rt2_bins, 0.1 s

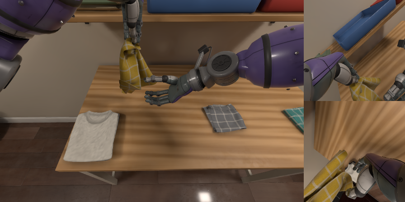R 454 12 1016, 5 100 0, 11 -1 -99, 60, tips 15 10 124, 21 84 125, 4 85 125, -12 85 121. L 516 46 1151, 1 0 -100, -98 21 -1, 0, tips 13 -41 125, 21 -46 124, 4 -53 126, -12 -47 122. Base. Head 0 52. Camera 159 0 1315, 62 0 -78, 0 -100 0

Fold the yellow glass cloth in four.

0 128 128 128 128 128 128 94 128 128 128 128 128 128 128 128 128 128 128 128 128 128 128 128 128 128 255 128 128 128 128 128 128 128 128 128 128 128 128 128 128 128 128 128
